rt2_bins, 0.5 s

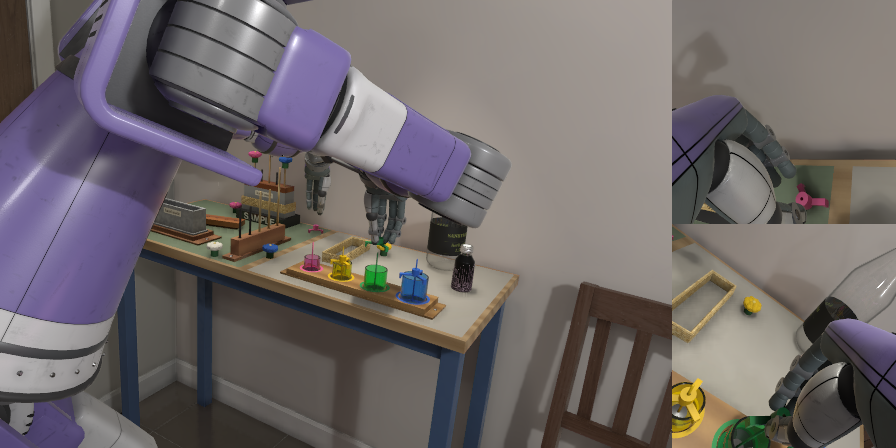R 492 204 121, 0 0 -100, 85 52 0, 7, tips 15 36 124, 21 57 125, 4 58 125, -13 51 122. L 560 599 72, 0 -1 -100, -41 -91 1, 23, tips 15 -28 124, 21 -66 126, 4 -66 125, -13 -67 122. Base. Camera -51 -615 418, 46 84 -27, 88 -46 7

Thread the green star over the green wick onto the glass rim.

0 128 128 128 128 128 128 255 128 128 128 128 128 128 128 128 128 128 128 128 128 136 127 128 128 140 191 128 128 128 128 128 128 128 128 128 128 128 128 128 128 128
